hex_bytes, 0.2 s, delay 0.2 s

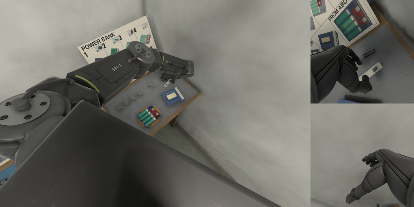R 248 28 304, -42 27 87, 91 13 40, 81, tips 13 -10 103, 18 89 104, 3 90 105, -11 90 102, -24 88 86. L 82 640 490, 0 100 0, 83 0 -56, 17, tips 14 -19 90, 14 -60 92, 5 -37 63, -8 -34 56, -18 -33 50. Base. Head 28 63. Camera 666, 0 89 45, 100 0 0

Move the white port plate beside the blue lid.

800800800800800800000800800800800800800800800800800800800800800800801803866800800800C77800800800800800800800800800800800800800800800800800800800800
